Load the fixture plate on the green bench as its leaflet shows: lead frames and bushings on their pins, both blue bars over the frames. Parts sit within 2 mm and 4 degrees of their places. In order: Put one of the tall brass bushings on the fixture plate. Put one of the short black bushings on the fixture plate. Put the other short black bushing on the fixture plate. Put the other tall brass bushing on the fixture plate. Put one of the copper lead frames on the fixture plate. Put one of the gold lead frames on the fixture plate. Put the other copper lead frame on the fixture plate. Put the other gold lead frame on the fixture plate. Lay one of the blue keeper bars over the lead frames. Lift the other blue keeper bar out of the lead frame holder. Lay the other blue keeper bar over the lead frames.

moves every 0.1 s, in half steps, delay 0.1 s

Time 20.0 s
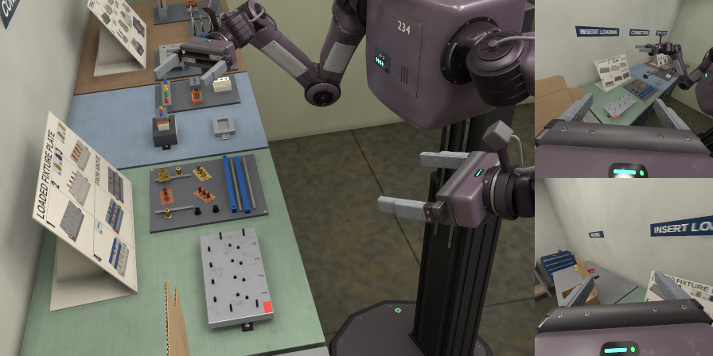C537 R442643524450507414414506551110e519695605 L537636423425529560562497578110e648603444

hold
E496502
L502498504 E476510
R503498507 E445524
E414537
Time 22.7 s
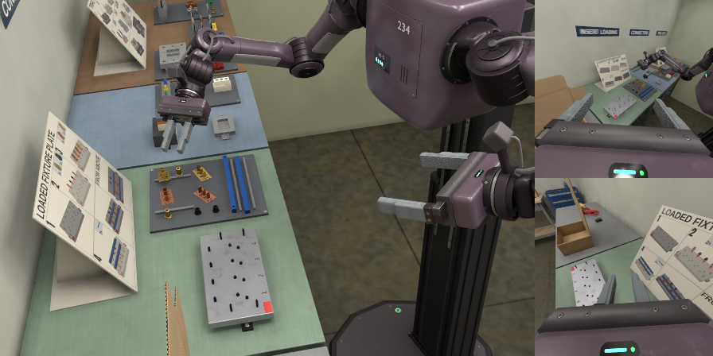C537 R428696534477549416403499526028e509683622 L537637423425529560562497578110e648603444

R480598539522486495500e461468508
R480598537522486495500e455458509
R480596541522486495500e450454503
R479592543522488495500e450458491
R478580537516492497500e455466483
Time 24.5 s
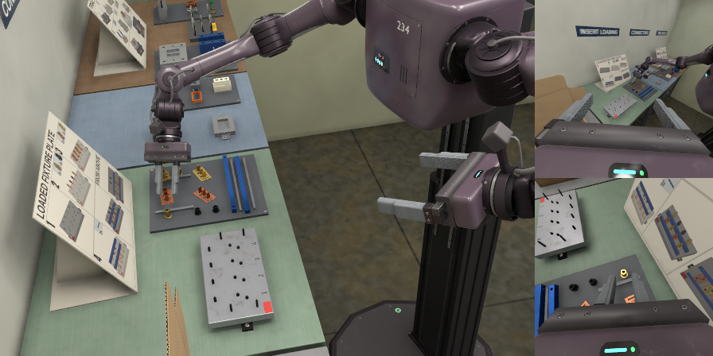C537 R416737550494572431400500508028e488666620 L536637423425529560562497578110e648603444

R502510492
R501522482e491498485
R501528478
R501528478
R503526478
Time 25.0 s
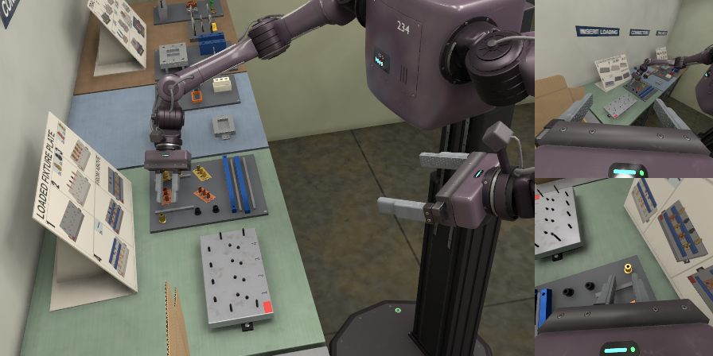C537 R416742546495572431400500508028e487666618 L536637423425529560562497578110e648603444

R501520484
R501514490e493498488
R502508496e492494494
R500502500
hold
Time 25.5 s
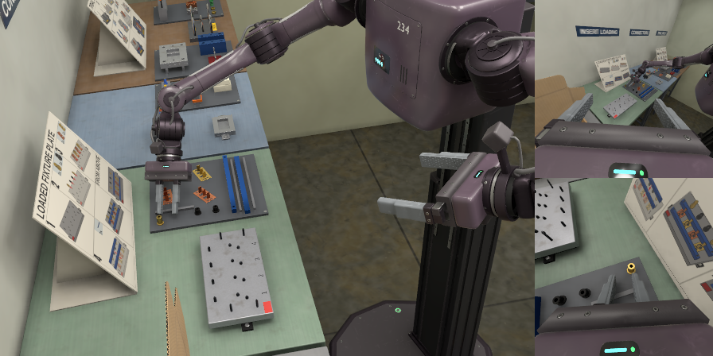C537 R416747542494572431400500508028e485667614 L536637423425529560562497578110e648603444

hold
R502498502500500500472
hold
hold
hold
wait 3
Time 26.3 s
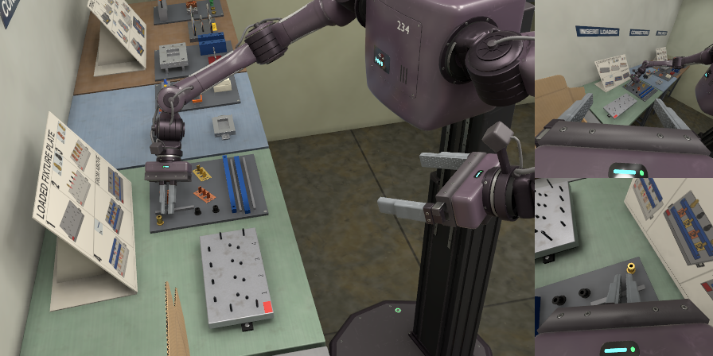C537 R416747542495572431400500508001e485667613 L536637423425529560562497578110e648603444

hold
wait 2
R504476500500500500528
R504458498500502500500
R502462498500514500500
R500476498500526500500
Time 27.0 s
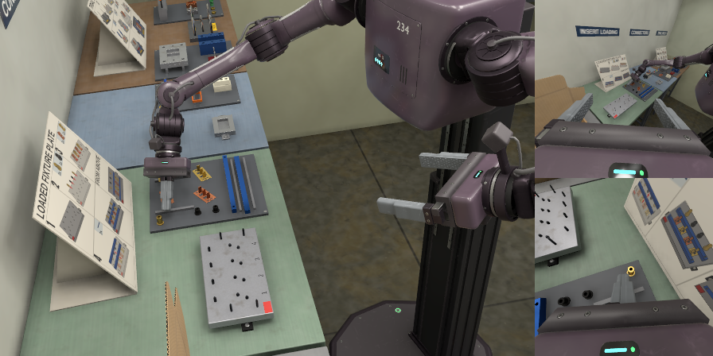C537 R416743542494572431400500509000e486666616 L536637423425529560562497578110e648603444

R498484500500532502500
R498488500500534502500
R498492500500534500500
R498494498498534500500
R498494498498534502500
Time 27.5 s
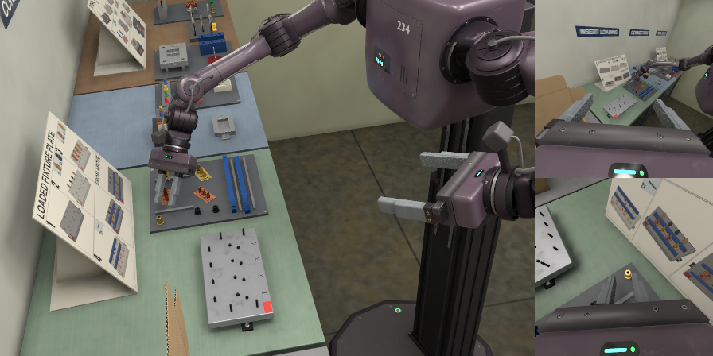C537 R416738541474572436407500537028e494669625 L537637423425529560562497578110e648603444

R500496498500534502500
R500496498500534500500
R500496498500534500500
R500498500500534500500
R502500500500534500500
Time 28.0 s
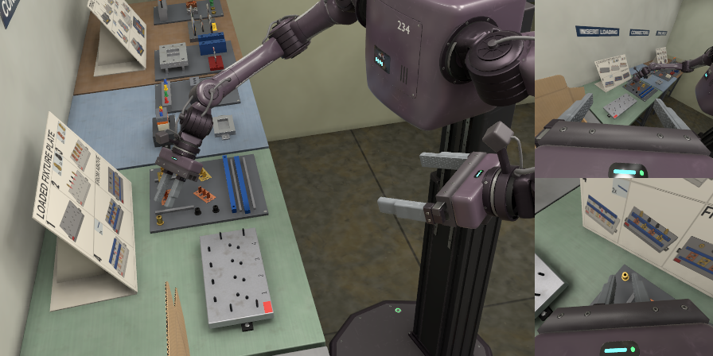C537 R415737540455572448424500565028e500672628 L537637423425529560562497578110e648603444

R502500498500534502500
R502500498500534502500
R504502500500530500500e515524485
R504502500500524500500
R502506500500514500500
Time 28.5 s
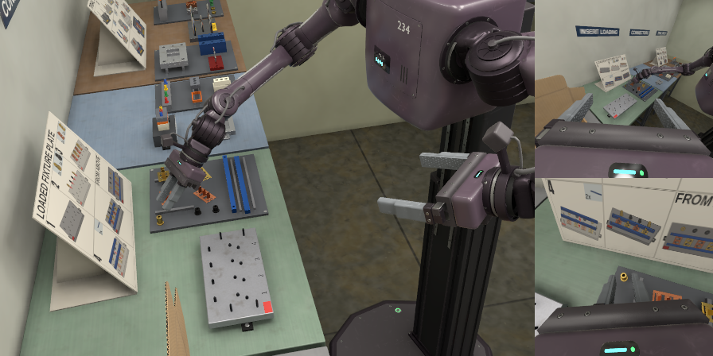C537 R415738540440572464448500586028e504677626 L537637423425529560562497578110e648603444

R504512498500506502500
hold
hold
hold
hold
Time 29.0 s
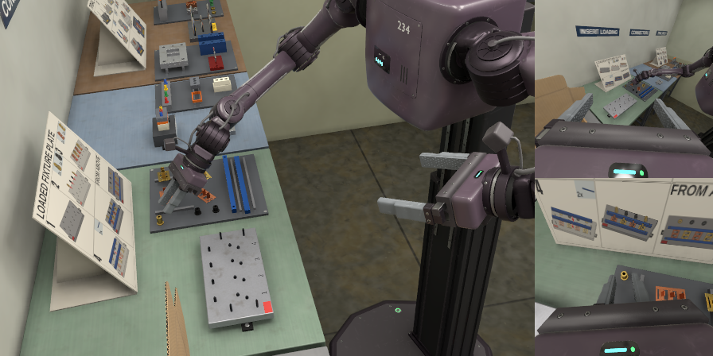C537 R416740539438571469454499589028e505679625 L537637423425529560562497578110e648603444

hold
R490512497
R482526493
R481528491
R483524491498500500500
R488518495
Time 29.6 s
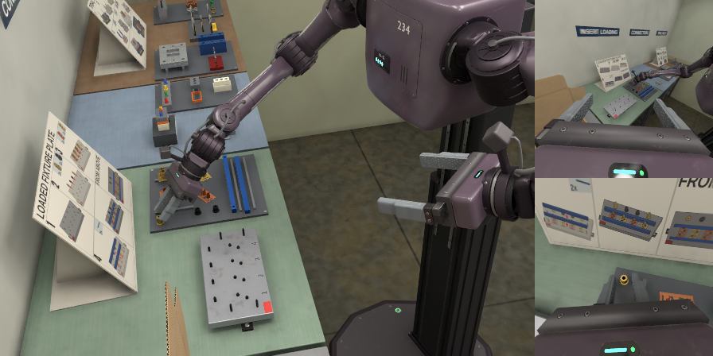C537 R412745537438572469454499589028e504681621 L536637422425529560562497578110e648603444

R494510498
hold
hold
R502498502500500500472
hold
hold
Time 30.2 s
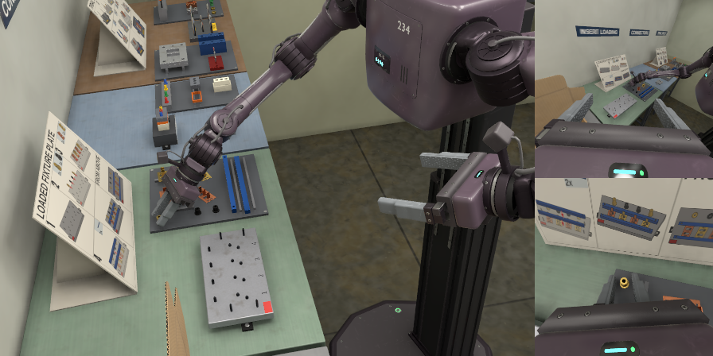C537 R410747537438571468455500589028e503682618 L537637423425529560562497578110e648603444

hold
hold
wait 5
R500498504
hold
hold
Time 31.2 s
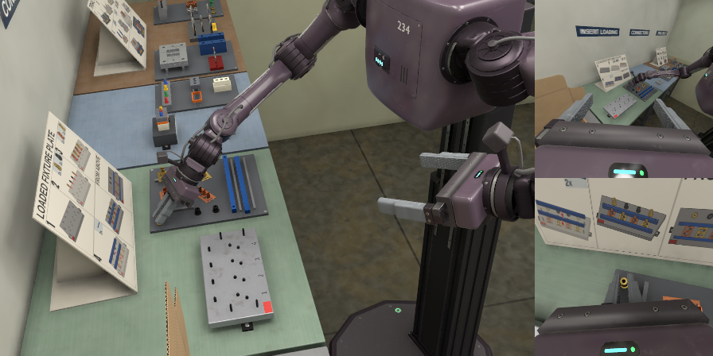C537 R410747537438571468455500589012e503682618 L537637422425529560562497578110e648603444

hold
R502476502
R504452500
R519436487500498498500
R536430468500494500500
R555446451500490500500e506506498
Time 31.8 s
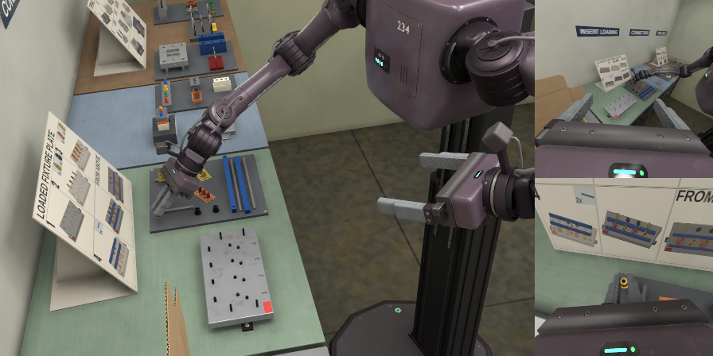C537 R412738535438572468454500589012e502680621 L536637423425529560562497578110e648603444

R568468438500490500500
R574486430500490500500
R574494430500490500500
R576500430500490500500
R572506432498490500500
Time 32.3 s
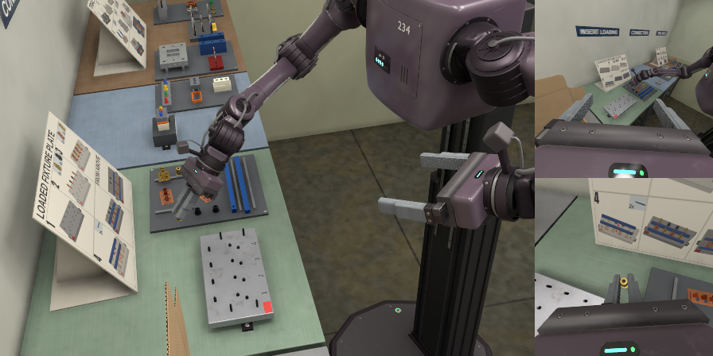C537 R430730518441572463446500584012e504682618 L537637422425529560562497578110e648603444

R564514442498492500500
R551520457500492500500e505514476
R529522478
R510522495
R502514502
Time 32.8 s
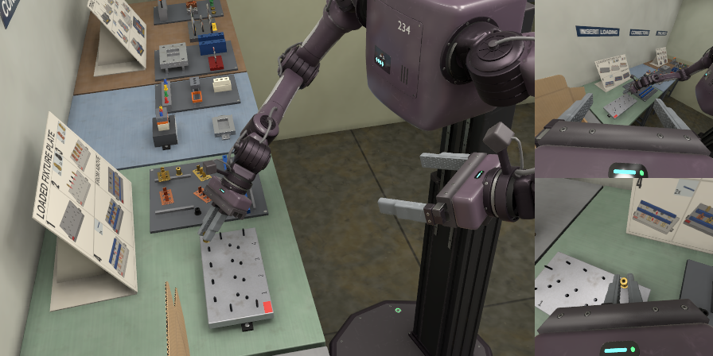C537 R445734504444572458440500580012e504686612 L537637422425529560562497578110e648603444

hold
hold
hold
hold
R502502502
R502508502
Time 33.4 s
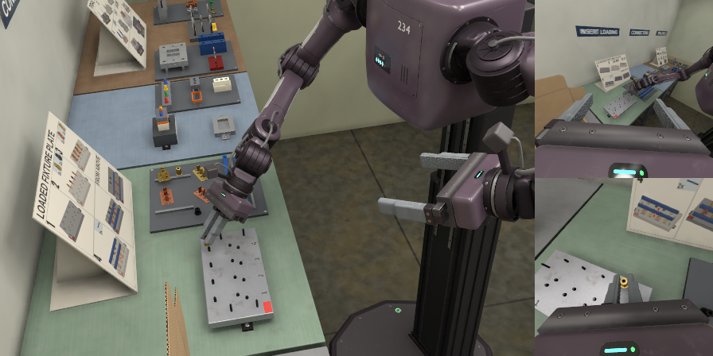C537 R445736504444572458440500580012e504686612 L537637422425529560562497578110e648603444

R502510502
R500508502
R500508502
R502508502
R502508502
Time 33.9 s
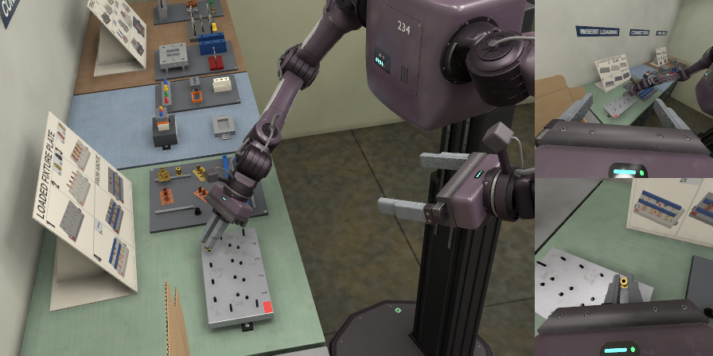C537 R445739504444572458440500580012e504686612 L537637422425529560562497578110e648603444

R502508504
R500508504
R500508502
R502504502
hold
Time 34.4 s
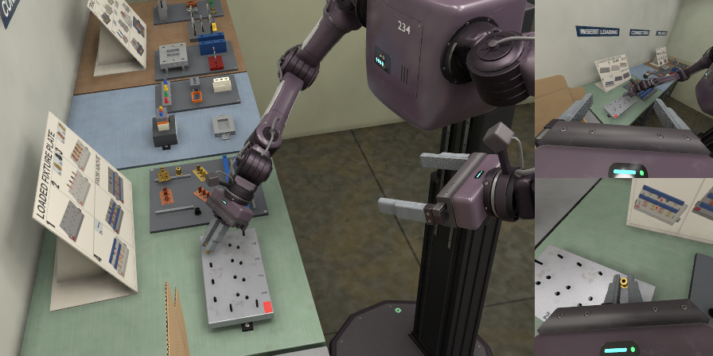C537 R445742504444572458440500580012e504686611 L537637422425529560562497578110e648603444

hold
R500500504500500500511
hold
hold
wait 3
R502494502
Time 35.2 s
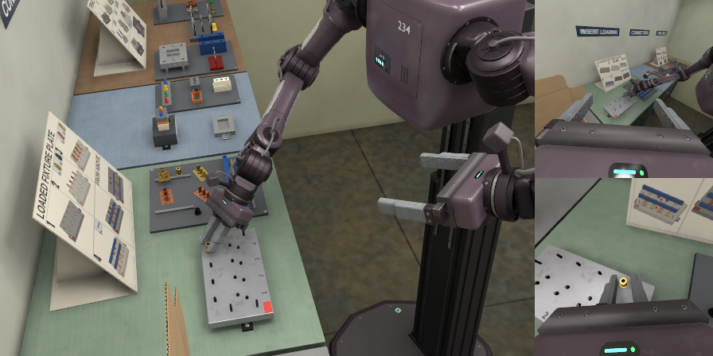C537 R445742504444572458440500580023e504686611 L537637422425529560562497578110e648603444

R502476502
R502458508
R504446534500504500500
R508446563500506498505
R511464585500506498500e524478564
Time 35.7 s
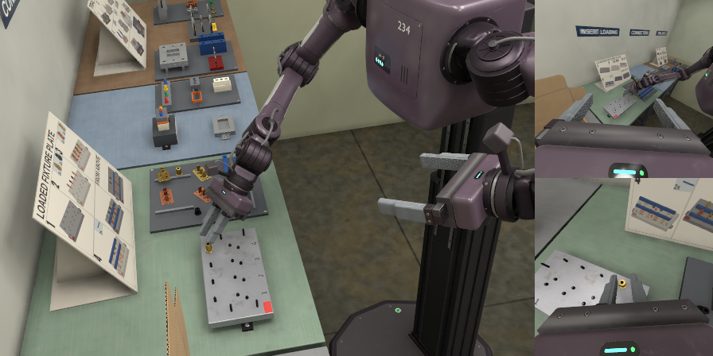C537 R445734507444572459441500581023e505684615 L537637422425529560562497578110e648603444

R510484599502508498500e528468572
R510496603502510498500e526454576
R510500603500510498500e522442575
R512508601500508498500
R511518593502508498500
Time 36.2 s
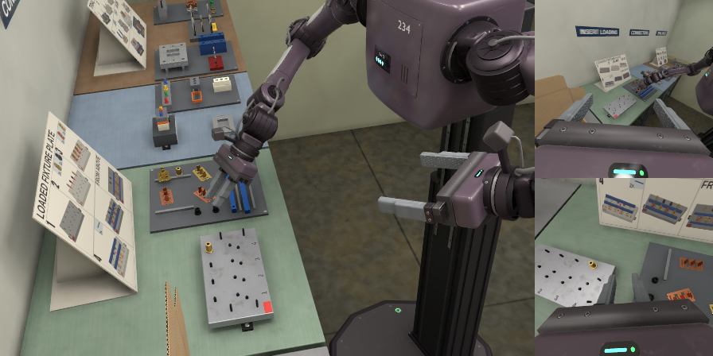C537 R448729533442573464447500585028e511673636 L537637423425529560562497578110e648603444

R508534571502508498500
R505544544500506500500
R503540522500504500500
R502528508
R502514500
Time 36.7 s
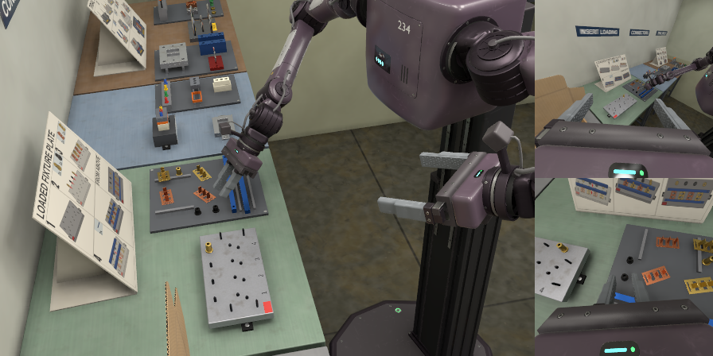C537 R450738549441574468453500588028e514663644 L537637423425529560562497578110e648603444

hold
hold
hold
R492512498
R484526493
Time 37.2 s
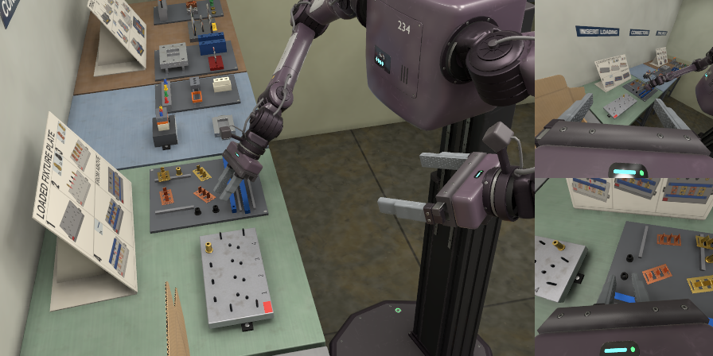C537 R450740549441574468453500588028e514665644 L537637423425529560562497578110e648603444

R482530491
R482526493
R488518495
R494512498502500500500
hold
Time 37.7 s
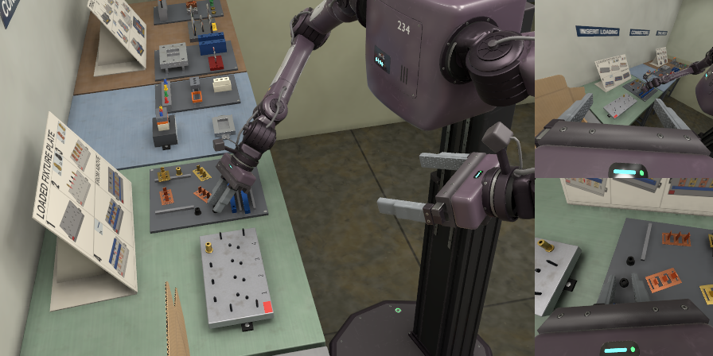C537 R445747546441574468453500588028e514671639 L536637422425529560562497578110e648603444

hold
hold
R502500502500500500472
hold
hold
R500498502
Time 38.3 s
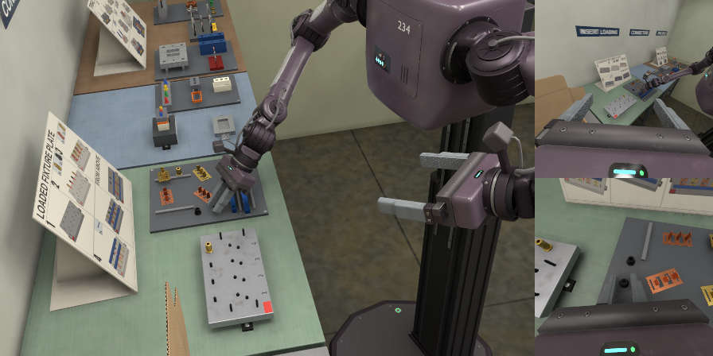C537 R445748546441575469453499588015e514672638 L537637423425529560562497578110e648603444

hold
hold
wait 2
R502478502
R502454498
R503438480498496500500
